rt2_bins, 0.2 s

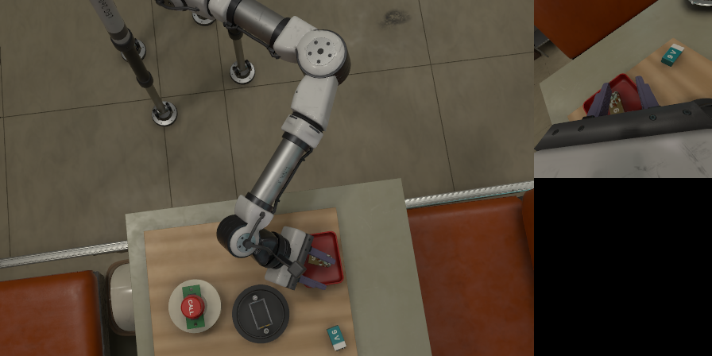R 900 -27 923, 62 51 -59, 64 -77 0, 44. Camera 861 -134 2121, -15 8 -98, 49 87 0

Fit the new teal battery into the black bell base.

0 156 119 127 129 126 81 154
